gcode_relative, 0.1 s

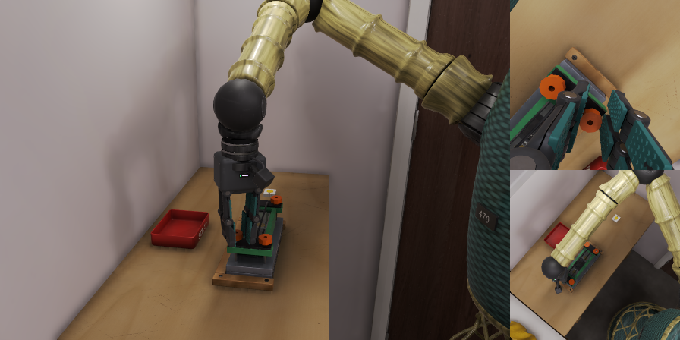R 620 -63 988, 1 0 -100, 96 27 1, 24. Camera 631 663 1364, -5 -94 -34, -100 5 1

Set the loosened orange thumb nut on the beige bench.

G91 G1 X0.0 Y0.0 Z0.0 A0.0 B0.0 C0.0 S22.1
